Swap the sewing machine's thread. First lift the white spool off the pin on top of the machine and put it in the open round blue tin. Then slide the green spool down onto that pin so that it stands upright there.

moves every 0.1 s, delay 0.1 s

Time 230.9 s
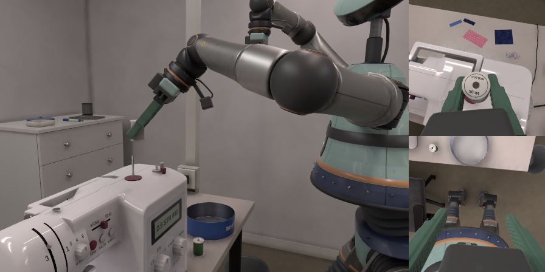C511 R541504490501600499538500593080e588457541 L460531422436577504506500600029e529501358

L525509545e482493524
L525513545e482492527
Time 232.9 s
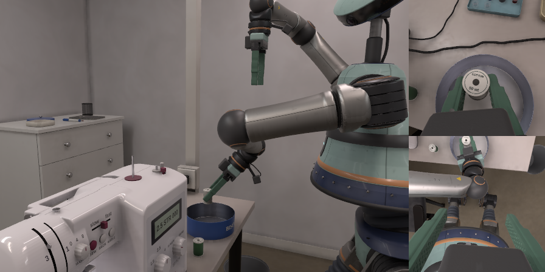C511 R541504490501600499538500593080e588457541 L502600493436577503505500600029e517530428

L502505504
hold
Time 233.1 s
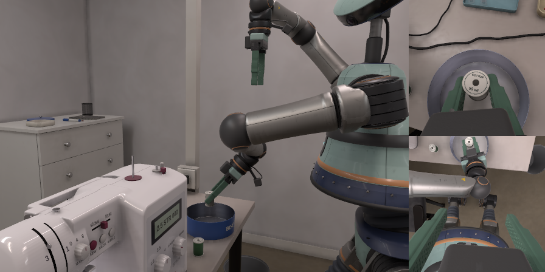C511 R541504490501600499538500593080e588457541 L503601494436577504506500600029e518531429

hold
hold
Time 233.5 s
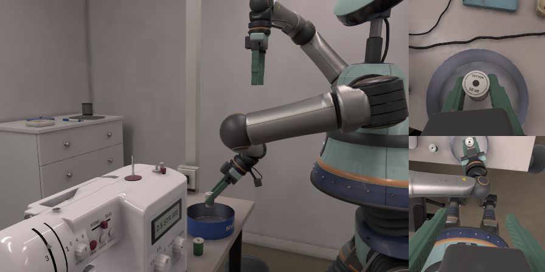C511 R541504490501600499538501593080e588457541 L503602494436577503505500600029e518532429

L502528499e506513504
L501531500e507515504
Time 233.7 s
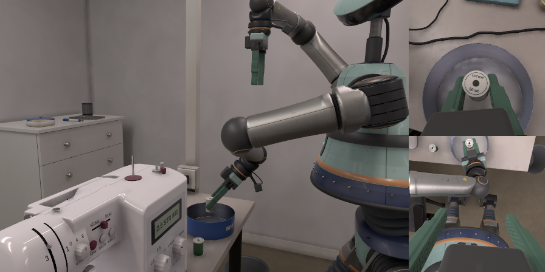C511 R541504490501600499538501593080e588456541 L504608493436577503505500600029e519534430

L501527499e506514503
L500520499
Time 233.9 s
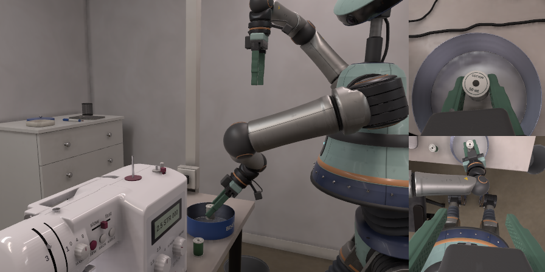C511 R541504490501600499538500593080e588457541 L504615493436577503505500600029e521538430

L501515500
L500511500
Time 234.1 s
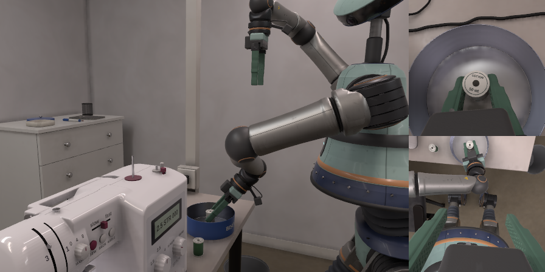C511 R541504490501600499538500593080e588457541 L504618493436577503505500600029e522540431

L500506500
hold
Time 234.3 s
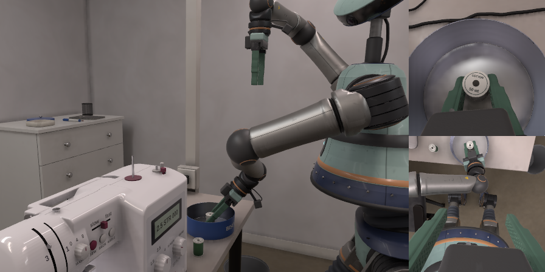C511 R541504490501600499538501593080e588457541 L504620493436577503505500600029e522541431

hold
L500500500500500500517
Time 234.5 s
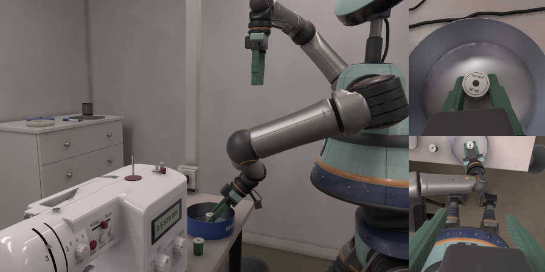C511 R541504490501600499538501593080e588457541 L504620493436577503505500600029e522541431

hold
hold
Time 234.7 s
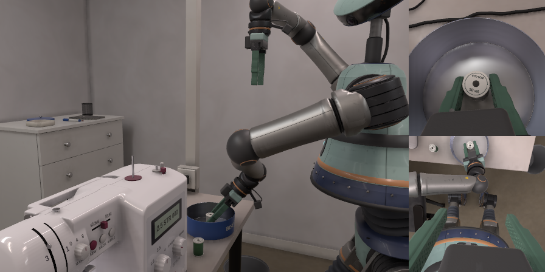C511 R541504490501600499538500593080e588457541 L504620493436577503505500600042e522541431

hold
hold
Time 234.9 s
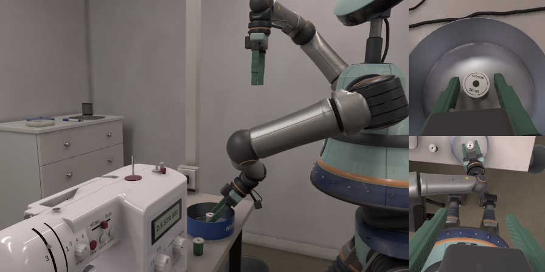C511 R541504490501600499538500593080e588457541 L504620493436577503505500600046e522541431

hold
L503492500
L506484500
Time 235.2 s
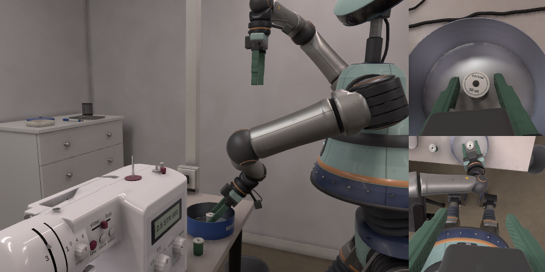C511 R541504490501600499538500593080e588457541 L504618493436577503506500600046e522540431

L509476500
L512471497e493484498
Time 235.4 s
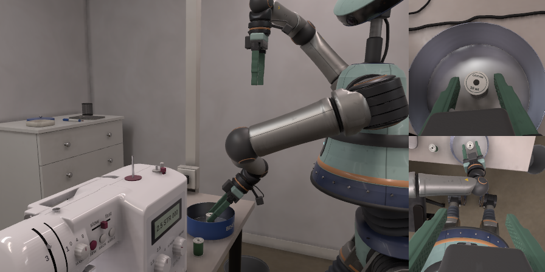C511 R541504490501600499538500593080e588457541 L506613493436577504506500600046e521538430

L509471484
L505476469
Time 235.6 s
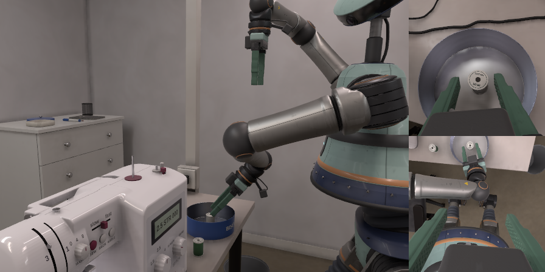C511 R541504490501600499538501593080e588456541 L508607490436577504506500600046e519534428

L500486459500499500500
L496495455e490490461
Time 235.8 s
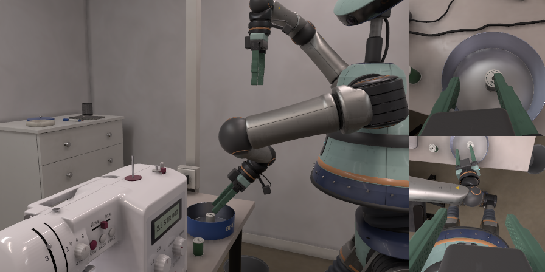C511 R541504490501600499538501593080e588456541 L508603481436577504505500600046e516532420

L495502453e493492460
L494505454e497495460
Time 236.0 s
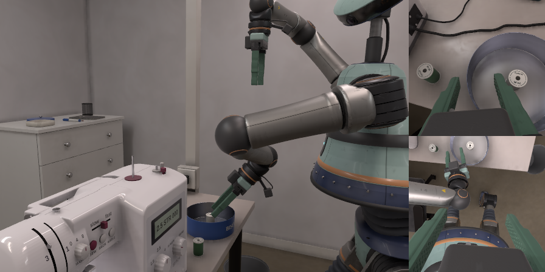C511 R541504490501600499538501593080e588457541 L507603471436577504505500600046e514530411

L495508456e500497461
L495508461e502497466
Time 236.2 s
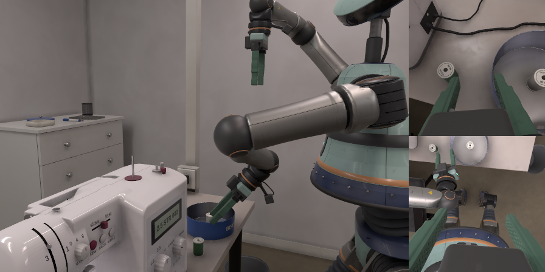C511 R541504490501600499538501593080e588456541 L505604462436576504505500600046e513529402

L497507471
L497504481500499500500
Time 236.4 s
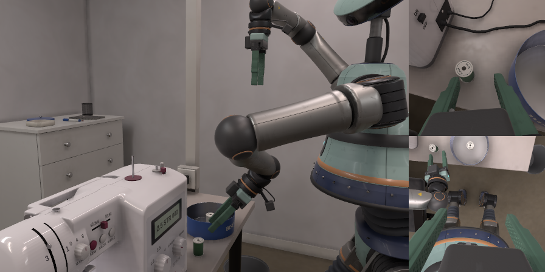C511 R541504490501600499538501593080e588457541 L504606455436576504505500600046e514528396

L498502491
hold
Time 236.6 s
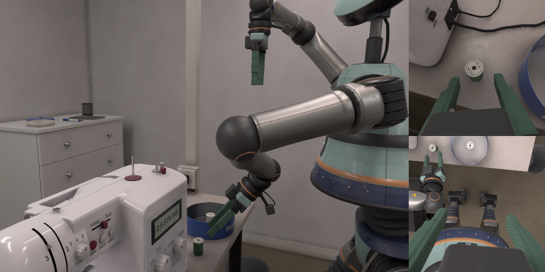C511 R541504490501600499538501593080e588457541 L504606452436576503504499600046e514528393

hold
hold
L493511500
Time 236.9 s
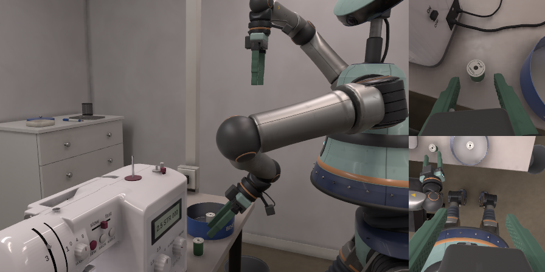C511 R541504490501600499538501593080e588457541 L504607452436577503504500600046e514528393

L485522500
L480527500e502508504
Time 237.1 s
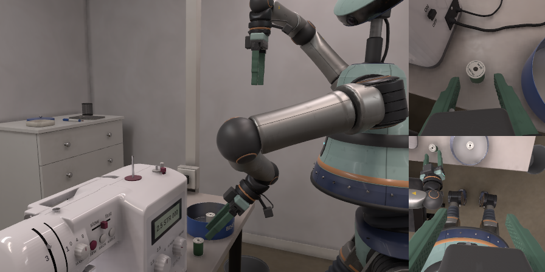C511 R541504490501600499538500593080e588457541 L501611452436576503504500600046e514530394

L480527500e501507506
L484523500
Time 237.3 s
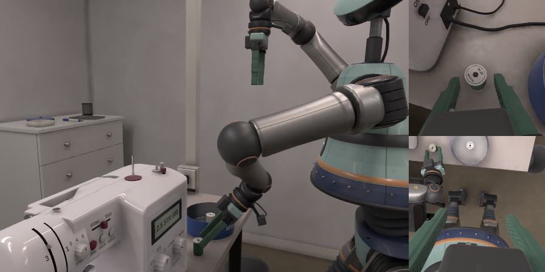C511 R541504490500600499538501593080e588456541 L496617453436576503504500600046e515532395

L490516500
L495507501
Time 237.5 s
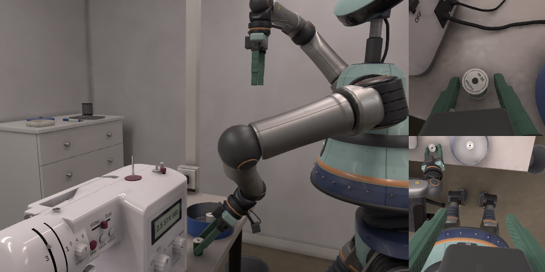C511 R541504490501600499538500593080e588457541 L494621453436576503504500600046e515533396

hold
L500500500
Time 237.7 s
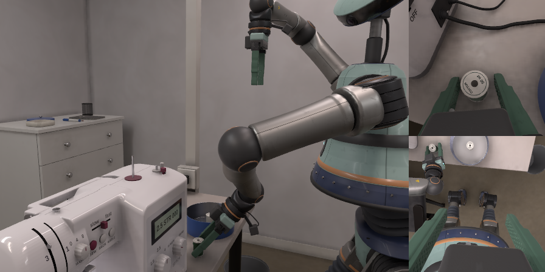C511 R541504490501600499538500593080e588457541 L493622453436576503504500600046e515534396

L500500500500500500460
L500500500500500500460
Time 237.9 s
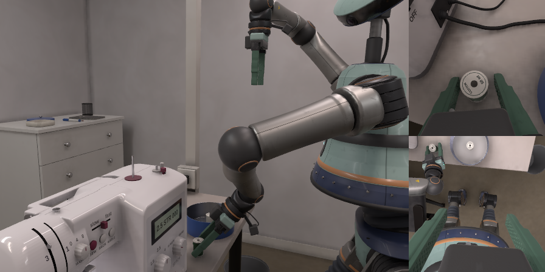C511 R541504490501600499538500593080e588457541 L493622453436577503504500600040e515534396

L500500500500500500460
hold
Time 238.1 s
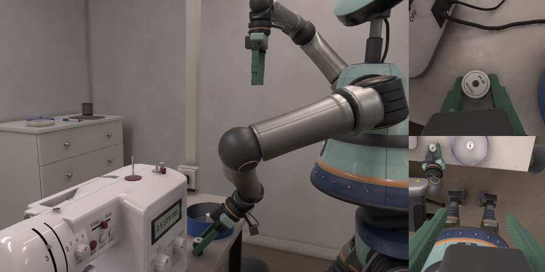C511 R541504490501600499538500593080e588457541 L493622453436577503504500600030e515534396

hold
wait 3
L500487500
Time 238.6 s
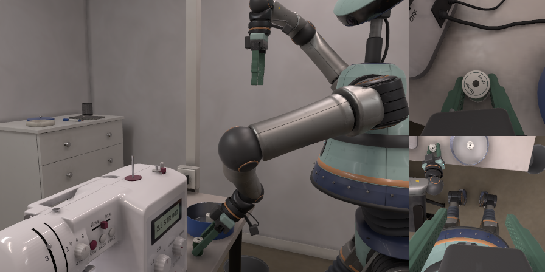C511 R541504490501600499538500593080e588457541 L493622453436577503504500600029e515534396

L500473499
L500460498e496476489
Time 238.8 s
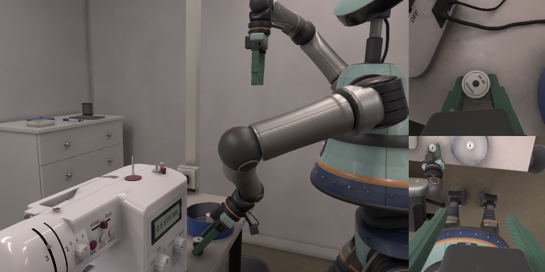C511 R541504490501600499538500593080e588457541 L493618453436576503504500600029e515531394

L499452498e496471488
L498448496e498470485
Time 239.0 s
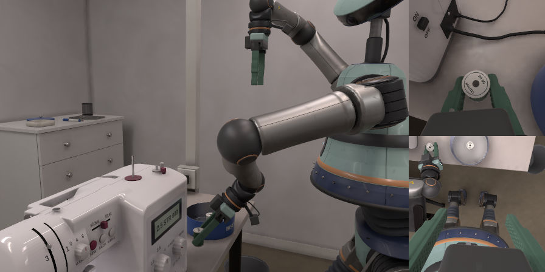C511 R541503490501600499538501593080e588456541 L493608452436576503504499600029e514525391

L498447494e500469483
L498448493e502469483
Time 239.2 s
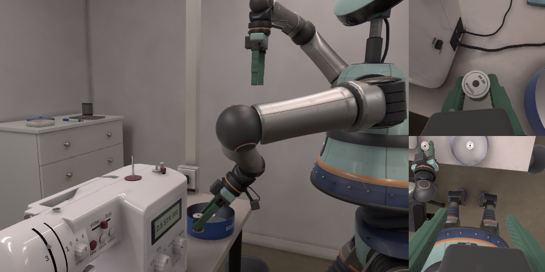C511 R541504490501600499538501593080e588457541 L493597451436576503505499600029e513518387

L497449492
L497449491
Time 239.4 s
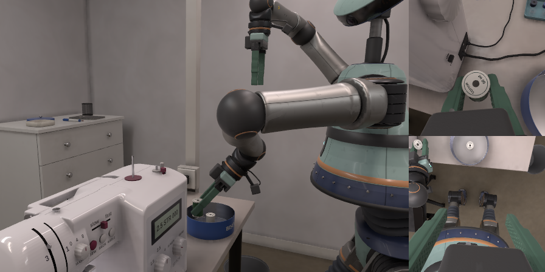C511 R541504490501600499538501593080e588457541 L492585450436576503505499600029e514511383

L497448492
L497449492e509472485
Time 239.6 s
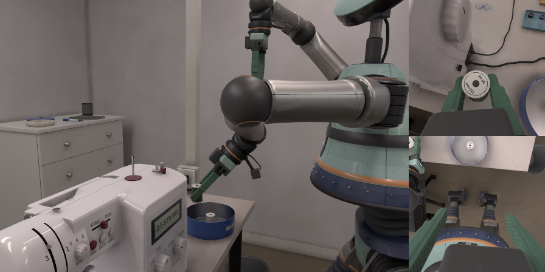C511 R541504490501600499538501593080e588457541 L492574448435576503505499600029e516506378

L497449492
L496449491
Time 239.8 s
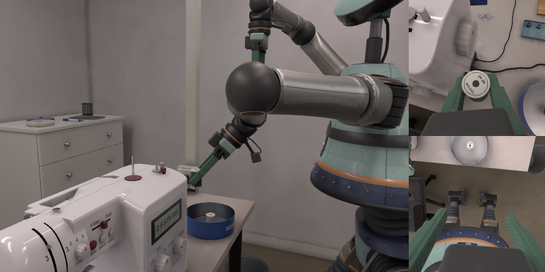C511 R541504490501600499538501593080e588457541 L491563446435576504505500600029e518500375

L494449490500500499500
L487454484
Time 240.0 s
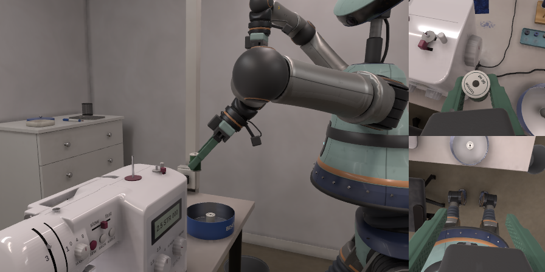C511 R541504490501600499538500593080e588457541 L490551444435576504505500600029e521496371

L480461478
L471473471e517498477
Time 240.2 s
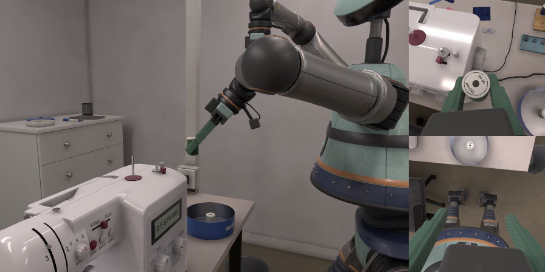C511 R541504490501600499538501593080e588457541 L486541441436577504505500600029e524495366

L465486467e517503477
L462496465
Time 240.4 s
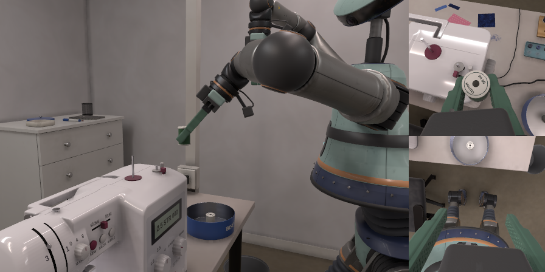C511 R541503490500600499538501593080e588456541 L479536434436577503505500600029e528495360

L461501465
L462504467
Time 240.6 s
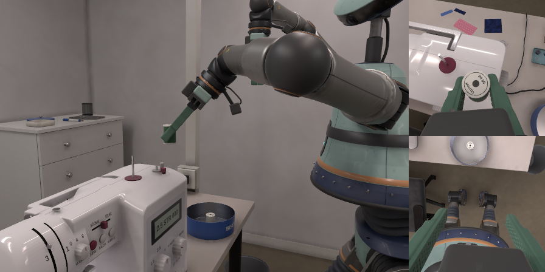C511 R541504490500600499538501593080e588456541 L470536427436577504505500600029e531498356

L466503471
L476502478500501500500
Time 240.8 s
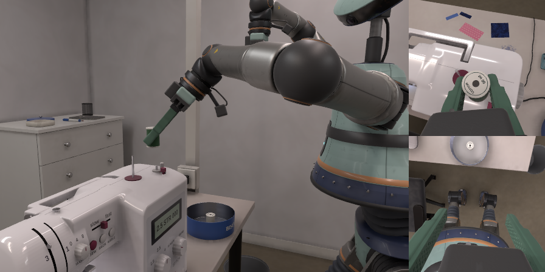C511 R541504490501600499538501593080e588456541 L462537420436577503505500600029e532500354

L485501487
L493501494
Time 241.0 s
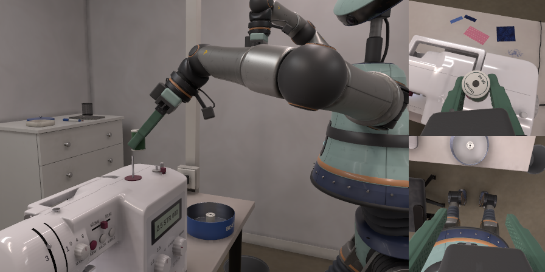C511 R541504490501600499538501593080e588456541 L457537416436577504506500600029e533500353

hold
hold
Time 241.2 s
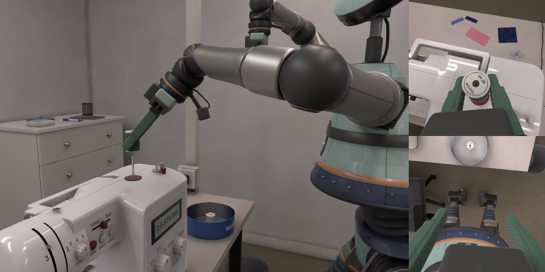C511 R541504490501600499538501593080e588456541 L456537415436577504506500600029e533501353

hold
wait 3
L500500501
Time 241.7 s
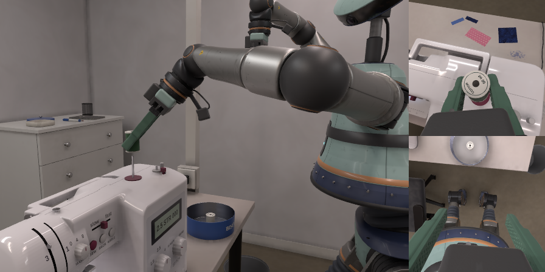C511 R541504490501600499538500593080e588456541 L456538415436577504506500600029e533501353

hold
hold
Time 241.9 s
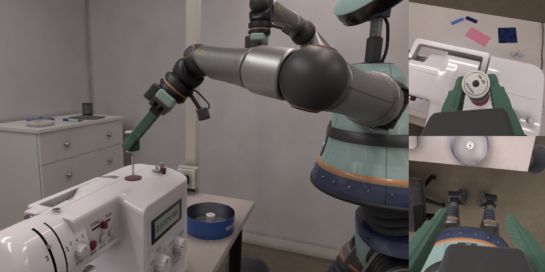C511 R541504490501600499538500593080e588456541 L456538415436577504506500600029e533501353

hold
L500503500
L499506500
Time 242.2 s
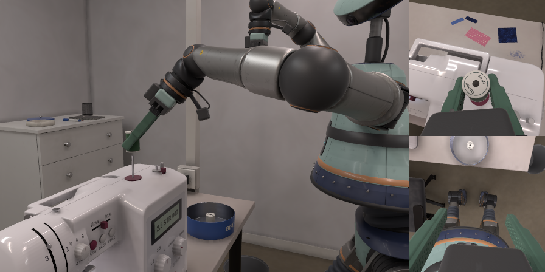C511 R541504490501600499538500593080e588456541 L456538415436577504506500600029e533501353

L499509499
L499510499
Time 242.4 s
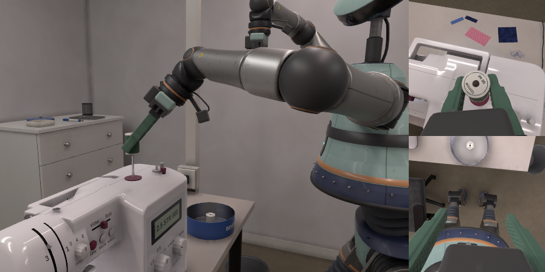C511 R541504490501600499538500593080e588456541 L456540415436577504506500600029e533501353

L500507500
hold
